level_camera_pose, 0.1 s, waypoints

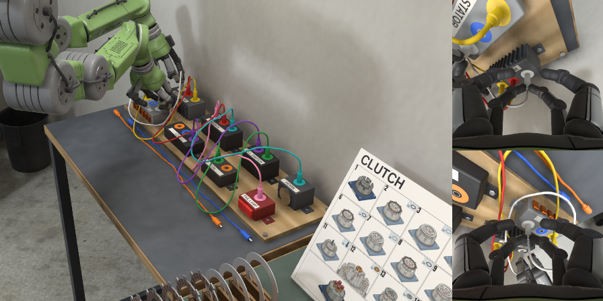R -191 832 1617, 15 91 38, -93 0 36, 36, tips 18 -26 131, 18 26 130, -18 9 144, -18 -8 143. L -144 816 1731, 41 91 -3, 9 0 100, 36, tips 18 26 131, 18 -26 130, -18 -9 144, -18 8 143. Base. Camera 904, 0 52 85, 100 -1 0
R452708654515591538407500536036t500500500i500500500m500500500r500500500 L464704683541591497509500600036t500500500i500500500m500500500r500500500 B500500500

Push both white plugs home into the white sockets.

R452708654515591538407501536036t500501499i500500501m500483492r500517492 L464705683541591497509500600037m500492498r500508498
